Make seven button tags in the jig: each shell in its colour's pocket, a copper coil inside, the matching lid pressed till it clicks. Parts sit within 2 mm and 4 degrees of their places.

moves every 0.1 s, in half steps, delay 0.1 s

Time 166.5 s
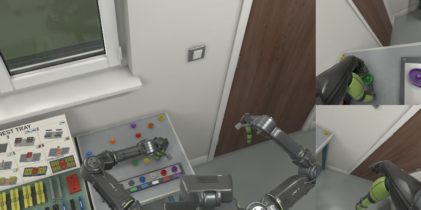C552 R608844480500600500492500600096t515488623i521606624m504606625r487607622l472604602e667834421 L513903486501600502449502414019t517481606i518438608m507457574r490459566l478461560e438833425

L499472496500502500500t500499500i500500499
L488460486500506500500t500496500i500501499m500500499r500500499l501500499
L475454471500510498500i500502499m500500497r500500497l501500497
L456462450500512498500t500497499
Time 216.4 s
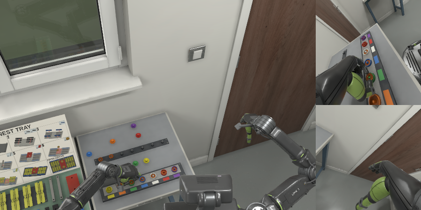C552 R608844480500600500492500600096t515488623i521606624m504606625r487607622l472604602e667834421 L474898443500600500413500451009t518471607i518438608m507456566r490459559l478459554e413841370

L500496500t500505502i500495500
L500486502500498500500t500507500i499491500m500500502r500500502l500501501
L495476507500496500500t500505500m500501505l501502503
L479474529500490500500t499502499m500501505l500501504
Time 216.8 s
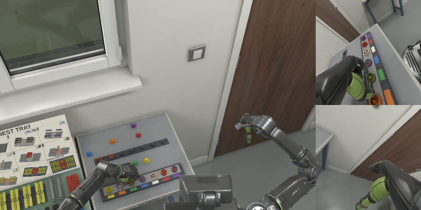C552 R608844480500600500492500600096t515488623i521606624m504606625r487607622l472604602e667834421 L474896443500600500413500451018t517476608i518431608m507456568r490459560l478460554e413841370

L460480552500482500500m500500505r500500502l500501504
L447488572500476500500i500500499r500500502l500500502
L438494585500472500500r500500502l501500502e506482538
L434496588500472500500r500500502e506478544
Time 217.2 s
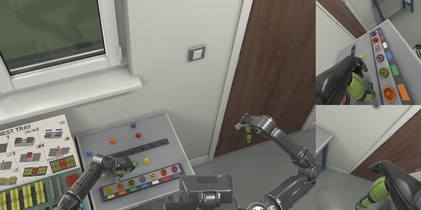C552 R608844480500600500492500600096t515488623i521606624m504606625r487607622l472604602e667834421 L467893453500600500419500441020t516477607i517429608m507456573r490459563l478461558e413839374

L434500588502472500500m500500501e508480546
L439508583502472500500
L444514573502474502500r500501501
L463522548500480502500
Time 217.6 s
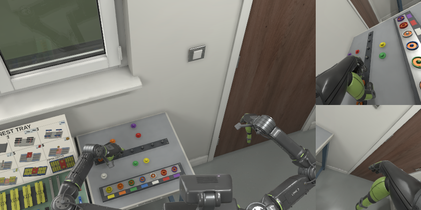C552 R608844480500600500492500600096t515488623i521606624m504606625r487607622l472604602e667834421 L452893473501600500434500425020t516477607i517429607m507456574r490459565l479461560e415835384

L482522523502488500500r500501501
L495514507
L500504500502498502500
hold
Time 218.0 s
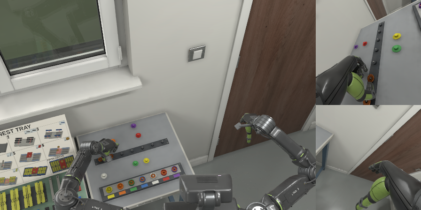C552 R608844480500600500492500600096t515488623i521606624m504606625r487607622l472604602e667834421 L447898480501600500441500419020t516477607i517429607m507456574r490460566l479461560e416835389

L500496498500500500500
hold
L500498498
hold
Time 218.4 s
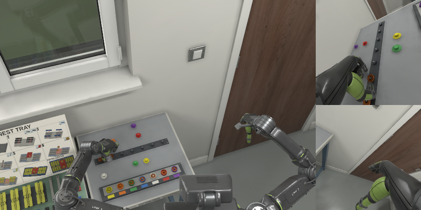C552 R608844480500600500492500600096t515488623i521606624m504606625r487607622l472604602e667834421 L447898480500600500442500419020t516477607i517429607m507456574r490460566l479461560e416835389

hold
L500506498t501495499i500505500
L501512496
L500510498
L500504498i500505500
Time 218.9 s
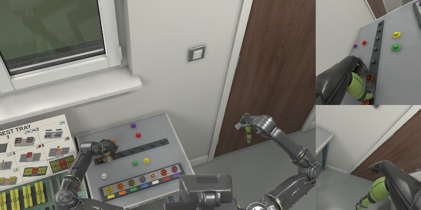C552 R608844480500600500492500600096t515488623i521606624m504606625r487607622l472604602e667834421 L447900480500600500442500419014t517473606i517433607m507456574r490460566l479461560e416836389

Lt500499500
Lt500498500i500505500
Lt500497500i500505500
Lt500499500i500501500
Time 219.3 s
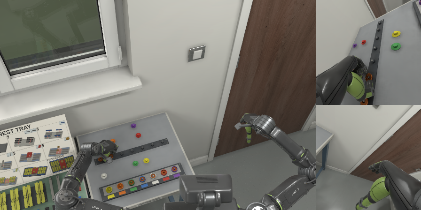C552 R608844480500600500492500600096t515488623i521606624m504606625r487607622l472604602e667834421 L447900480500600500442500419010t517472606i518438608m507456574r490460566l479461560e416836389

Lt500498499i500502498m500500499r500500499l500500499
L500496498i500503498m500500497r500500497l500500497
L502484498500502500500t500497499i501505498
L503470494500504500500m500500497r500500497
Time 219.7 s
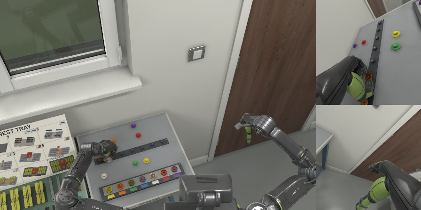C552 R608844480500600500492500600096t515488623i521606624m504606625r487607622l472604602e667834421 L447899480500600500441500419009t518471607i518437608m507456572r490460563l479461557e416836389

L511466472500508500500m500500497r500500497l500500498
L520468445500514500500t500497498m500500497l500499498
L527476419500518500500
L533486404500522500500m500500497r500499498l500499498
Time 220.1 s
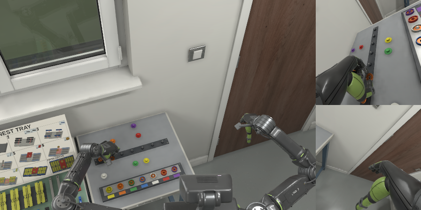C552 R608844480500600500492500600096t515488623i521606624m504606625r487607622l472604602e667834421 L450893469500600500434500425009t518470607i518438608m507456569r490460561l478460555e414837380

L537494395500524500500
L537498395500522500500
L536502401500522498500
L532508410498520498500
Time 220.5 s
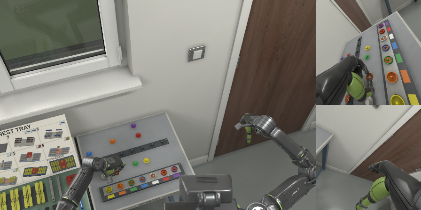C552 R608844480500600500492500600096t515488623i521606624m504606625r487607622l472604602e667834421 L457893450499600501424500436008t518470607i518438608m507456566r490459559l478459554e413841367

L523514437498516500500
L512516466498510500500e506514479
L504510487
L503502496
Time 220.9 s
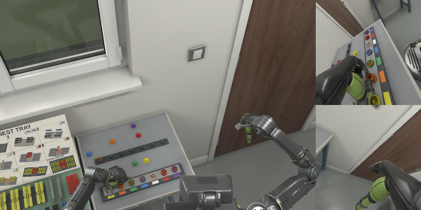C552 R608844480500600500492500600096t515488623i521606624m504606625r487607622l472604602e667834421 L461896438500600501418500443008t518470607i518438608m507456566r490459559l478459554e414846356

hold
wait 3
L500500500
L500500502
hold
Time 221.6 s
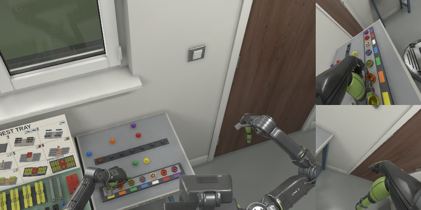C552 R608844480500600500492500600096t515488623i521606624m504606625r487607622l472604602e667834421 L461896438500600500418500443008t518470607i518438608m507456566r490459559l478459554e414846356

hold
hold
L500504500
L498508502
L498508502
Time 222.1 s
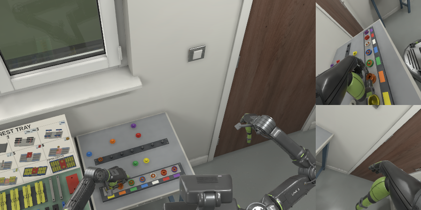C552 R608844480500600500492500600096t515488623i521606624m504606625r487607622l472604602e667834421 L461897438500600500418500443008t518470607i518438608m507456566r490459559l478459554e414845356

L500506502
hold
hold
hold
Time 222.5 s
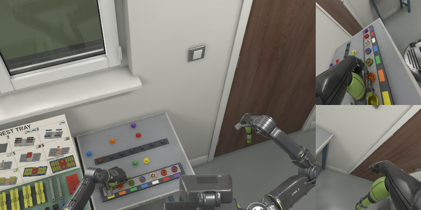C552 R608844480500600500492500600096t515488623i521606624m504606625r487607622l472604602e667834421 L461898438500600500418500443008t518470607i518438608m507456566r490459559l478459554e414845357

L500498500500502500500t499499499i500502499
Lt500501500i500501500
Lt500502500i500498500
L502496498t500505501i500495500
L500486500t499507501i499491500m500500502r500500502l500500501
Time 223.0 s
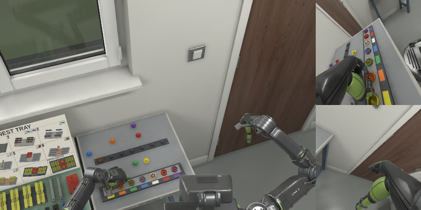C552 R608844480500600500492500600096t515488623i521606624m504606625r487607622l472604602e667834421 L461898439500600500417500444009t518471607i518438608m507456566r490459559l478459554e414845357

L495476507500496500500t499505500m500501505r500501504l500500502
L478476531500488500500i499496499m500500506r500501504l500500503
L462480554500482500500t500500499m500500505r500500504l500500502
L447488572500476500500r500500502l500500502
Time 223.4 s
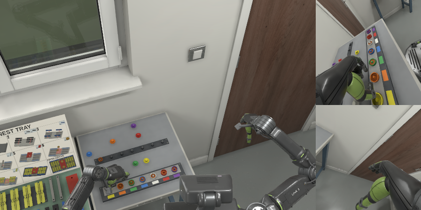C552 R608844480500600500492500600096t515488623i521606624m504606625r487607622l472604602e667834421 L458894443500600500421500439020t517477607i517429608m507456572r490460563l478459556e414844360

L439494583500474502500m499500502r500500503l501501503
L436498588500472502500
L436500588502470500500m500500501l501501502
L439506583502472500500
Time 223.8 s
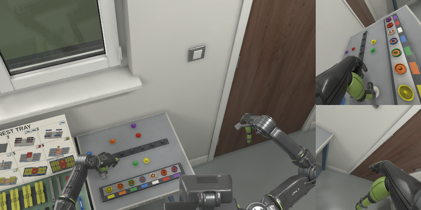C552 R608844480500600500492500600096t515488623i521606624m504606625r487607622l472604602e667834421 L444893461500600499434500425020t517477606i517429607m506456574r490460566l479460559e413839373

L444514575502474502500
L463520550502480502500
L481522525502488502500
L493514507
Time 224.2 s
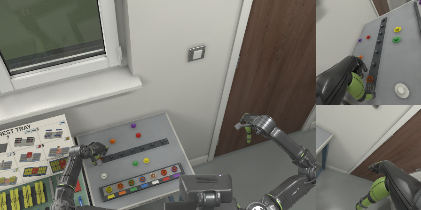C552 R608844480500600500492500600096t515488623i521606624m504606625r487607622l472604602e667834421 L434896474501600500447500415020t517477606i517429607m506456574r490460566l479461559e414838381

hold
hold
hold
hold
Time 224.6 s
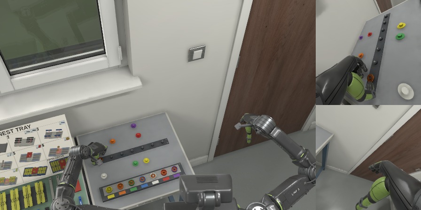C552 R608844480500600500492500600096t515488623i521606624m504606625r487607622l472604602e667834421 L433898475500600500449500414020t517477606i517429607m506456574r490460566l479461559e415838382

hold
hold
L503496496
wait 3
L500506500t500495500i500505500
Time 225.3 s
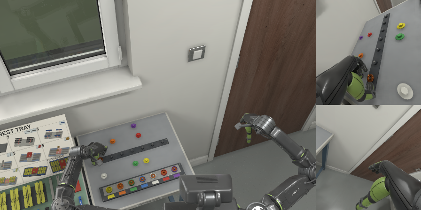C552 R608844480500600500492500600096t515488623i521606624m504606625r487607622l472604602e667834421 L434898475500600500449500414020t517477606i517429607m506456574r490460566l479461559e414838381

L500512500
L500510498
L500504498i501505500
hold
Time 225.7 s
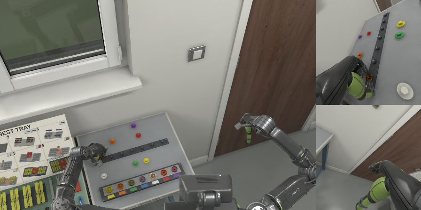C552 R608844480500600500492500600096t515488623i521606624m504606625r487607622l472604602e667834421 L433900475500600500448500414013t517472606i517433607m506456574r490460566l479461559e415838382

Lt501498500i501505500
L502498498t500497500i500505500
Lt500499500i499500500
Lt500499499i500502499m500500499r500500499l500500499
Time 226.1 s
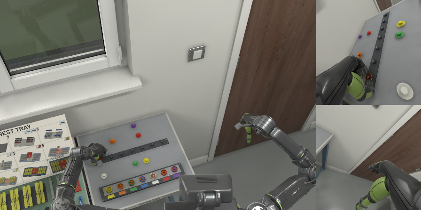C552 R608844480500600500492500600096t515488623i521606624m504606625r487607622l472604602e667834421 L434900475500600500449500414010t517472607i518438608m507456574r490460566l479461559e415838382

L500496498t500498498i500503498m500500497r500500497l500500497
L500484498t501497498i501505498e502490500
L503472494500504500500t500497499m500500497r500500497
L511464473500510500500m500500497r500500497l500500498
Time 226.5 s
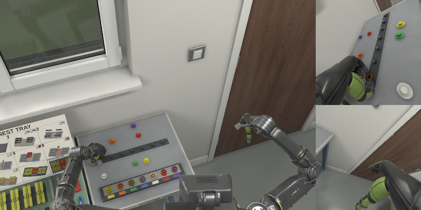C552 R608844480500600500492500600096t515488623i521606624m504606625r487607622l472604602e667834421 L434897475500600500448500415009t518471607i518437608m507456571r491460563l479461557e414837381

L520468445500518500500m500500497l500500498
L528476420500524500500
L534486402500526498500m500500497r499499498l500499498
L537494395500528498500
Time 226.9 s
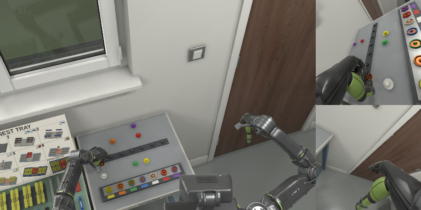C552 R608844480500600500492500600096t515488623i521606624m504606625r487607622l472604602e667834421 L438893462499600501437500423009t518471607i518437608m507456568r491460561l479461555e413839372

L537498395498530500500
L536502399498528500500e511534427
L532508410498526500500e514536435
L523514437498520500500e510522453
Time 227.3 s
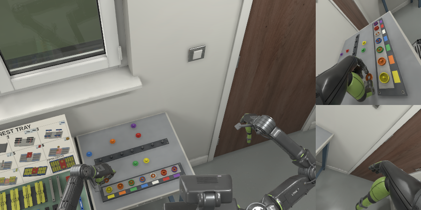C552 R608844480500600500492500600096t515488623i521606624m504606625r487607622l472604602e667834421 L446894438499600501421500439009t518471607i518437608m507456566r490459560l478460553e415848351

L514516466498512498500
L506510487498506498500
L503502496
hold
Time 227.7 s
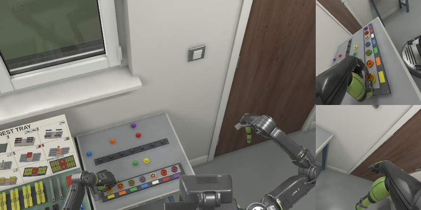C552 R608844480500600500492500600096t515488623i521606624m504606625r487607622l472604602e667834421 L448896433500600500417500444009t518471607i518437608m507456566r490459560l478460553e416849348

hold
hold
hold
L500500502
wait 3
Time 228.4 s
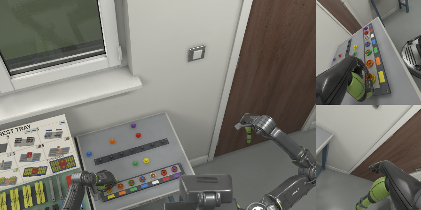C552 R608844480500600500492500600096t515488623i521606624m504606625r487607622l472604602e667834421 L448896433500600500417500444009t518471607i518437608m507456566r490459560l478460553e416849348

L500504500
L500508502
L502508502
L502506500
hold
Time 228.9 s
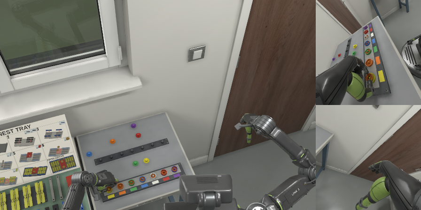C552 R608844480500600500492500600096t515488623i521606624m504606625r487607622l472604602e667834421 L448898434500600500417500444009t518471607i518437608m507456566r490459560l478460553e416849349

hold
hold
Lt499499499i500502499
Lt499500500i500501500
Lt500502500i500498500
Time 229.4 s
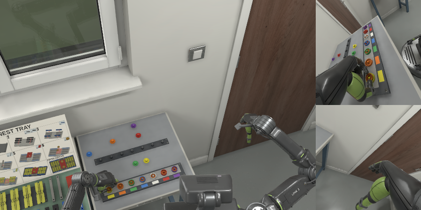C552 R608844480500600500492500600096t515488623i521606624m504606625r487607622l472604602e667834421 L448898434500600500417500444009t518471607i518437608m507456566r490459560l478460553e416849349

L500496500t500505502i500495500
L502484502t500504500i499494500m500500501r500500501l500500501
L503470507500498500500t500502499m500500504r500500502l500501502
L509464530500492500500m500500506r500500504l500501504
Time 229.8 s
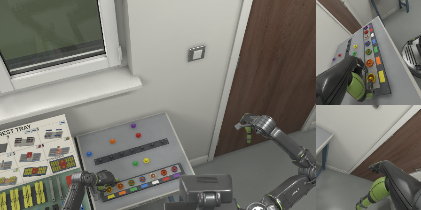C552 R608844480500600500492500600096t515488623i521606624m504606625r487607622l472604602e667834421 L448895434500600500418500443016t517475607i517432608m507456568r490459560l478460554e416848349

L516464558500484500500m500500506l501501504
L522474583502480500500r500499503l501501504
L527488598502478500500r500500502l501500502
L529496603502476500500m500500501r500500502
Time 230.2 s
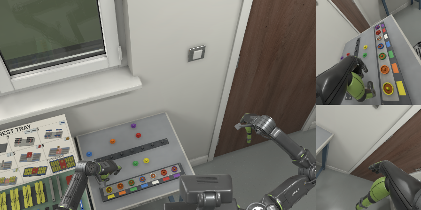C552 R608844480500600500492500600096t515488623i521606624m504606625r487607622l472604602e667834421 L453890451500600501426501433016t518475607i517431608m507456573r490459565l479461559e413842364

L529498603502476500500i500500499
L529498603502476498500
L529498603502476498500e518464595
L529498603502476500500
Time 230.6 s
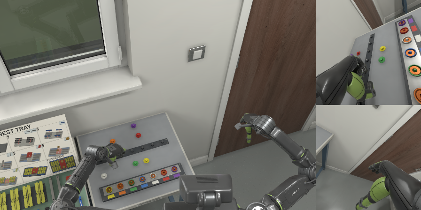C552 R608844480500600500492500600096t515488623i521606624m504606625r487607622l472604602e667834421 L459890473501600501439502421016t518475607i517431607m507456574r490459566l479461559e415835385

L528498605504476501500
L527500602504478501500
L527498602504476501500e545478589
L527498602504476501500e552480586
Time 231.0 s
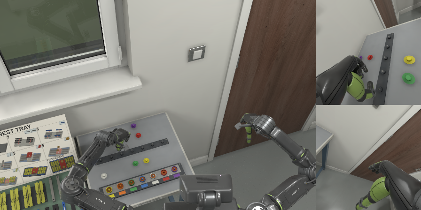C552 R608844480500600500492500600096t515488623i521606624m504606625r487607622l472604602e667834421 L464890493501600502452502413016t518475607i517431607m507456574r490459566l479461559e421831400

L527498602504476501500e558488585
L527502600502476500500e565496583
L527506600502476500500e573504582
L522520591504478501500e572516574
